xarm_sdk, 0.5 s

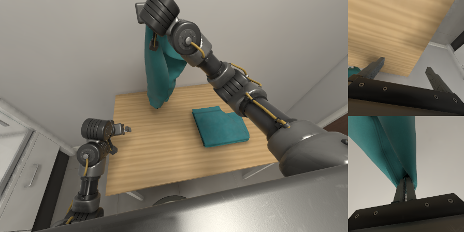R 707 -48 595, 97 1 -26, 0 100 0, 4. L 508 201 174, 47 0 -88, 0 100 0, 110. Base. Head -10 53. Camera 123 -13 762, 59 -11 -80, -18 -98 0
right.set_servo_cartesian([707.0, -47.7, 594.9, 179.2, 74.9, 179.4])
right.set_gripper_position(34)
left.set_servo_cartesian([508.2, 200.6, 174.4, -179.8, 28.0, -179.9])
left.set_gripper_position(850)
base.move(0.0, 0.0, 0.0)
head.move(-10.5, 53.3)

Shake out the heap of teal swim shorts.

right.set_servo_cartesian([706.9, -48.2, 595.6, 178.8, 75.1, 179.1])
right.set_gripper_position(0)
left.set_servo_cartesian([508.2, 200.0, 174.5, -179.9, 28.1, -179.9])
head.move(-10.1, 52.8)
